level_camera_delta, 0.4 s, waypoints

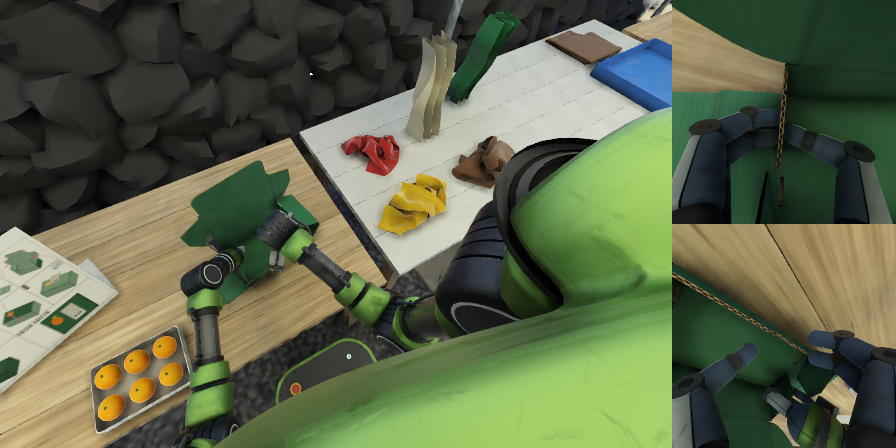R -173 784 333, -19 97 -17, -2 -18 -98, 51, tips 0 -36 138, 12 32 134, -12 32 134. L -350 838 355, -37 83 42, 77 2 64, 0, tips 0 4 125, 12 -10 131, -12 -10 131. Base. Head -29 60. Camera 1669, 0 87 50, 100 0 0

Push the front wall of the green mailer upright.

R489548487513490495498t500499495i500502500m500502500 L502510498499501498500t500486490i500517490m500516491 B500500500
